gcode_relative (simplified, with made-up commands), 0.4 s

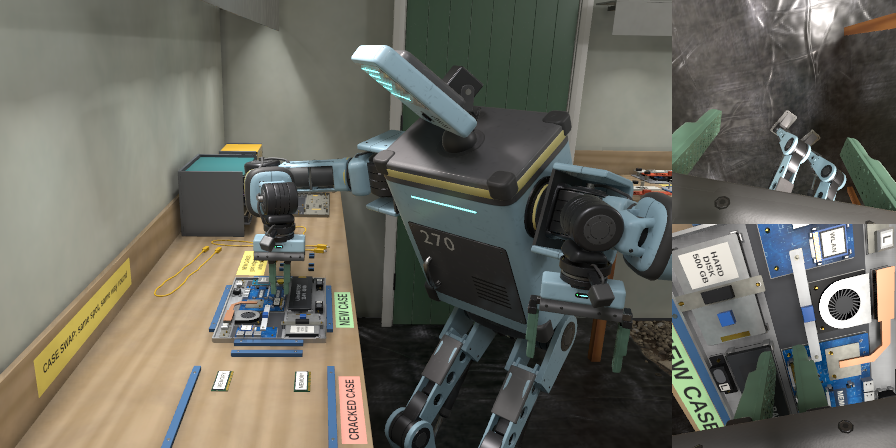R 401 -262 72, 0 0 -100, 76 -65 0, 18. L 334 389 153, 0 0 -100, 47 -88 0, 110. Base. Camera 1143 752 591, -64 -71 -28, -75 66 1

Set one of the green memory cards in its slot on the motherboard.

T1 G91 G1 X45.2 Y81.8 Z7.3 A0.0 B0.0 C0.0 S37.0
